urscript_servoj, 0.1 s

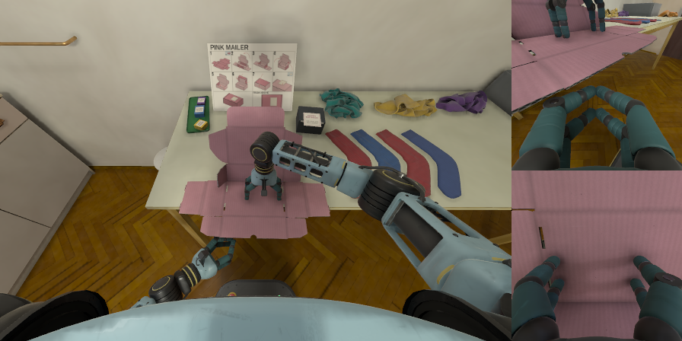R joints 57 15 -77 78 64 -90 -28, 444 -27 797, -11 0 -99, 2 100 0, 100, tips 19 -58 131, 19 58 131, -19 59 130, -19 -58 131. L joints -42 30 -22 108 137 -17 -46, 280 86 735, 65 -68 -33, -72 -69 0, 0, tips 18 5 130, 19 -8 130, -19 -8 130, -19 5 130. Torso joints 700. Base. Head 0 54. Camera 120 0 1390, 58 0 -81, 0 -100 0
servoj([1.0012, 0.2595, -1.3495, 1.3696, 1.1217, -1.5725, -0.4921]) # right
rq_move(26) # right
set_thumb([0.019, -0.058, 0.131]) # right
set_index([0.019, 0.058, 0.131]) # right
set_middle([-0.019, 0.059, 0.130]) # right
set_ring([-0.019, -0.058, 0.131]) # right
servoj([-0.7259, 0.5287, -0.3797, 1.8864, 2.3967, -0.2936, -0.8067]) # left
rq_move(255) # left
set_thumb([0.018, 0.005, 0.130]) # left
set_index([0.019, -0.008, 0.130]) # left
set_middle([-0.019, -0.008, 0.130]) # left
set_ring([-0.019, 0.005, 0.130]) # left
set_torso([0.700])
set_base([0.000, 0.000, 0.0000])
set_head([-0.0016, 0.9499])

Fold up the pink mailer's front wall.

servoj([0.9899, 0.2475, -1.3521, 1.3304, 1.1311, -1.5628, -0.5094]) # right
rq_move(27) # right
set_middle([-0.019, 0.058, 0.131]) # right
set_ring([-0.019, -0.054, 0.132]) # right
servoj([-0.6516, 0.5464, -0.4387, 1.8772, 2.3813, -0.2365, -0.7572]) # left
rq_move(254) # left
set_thumb([0.019, 0.003, 0.130]) # left
set_index([0.019, -0.005, 0.129]) # left
set_middle([-0.019, -0.005, 0.128]) # left
set_ring([-0.019, 0.002, 0.129]) # left
set_torso([0.699])
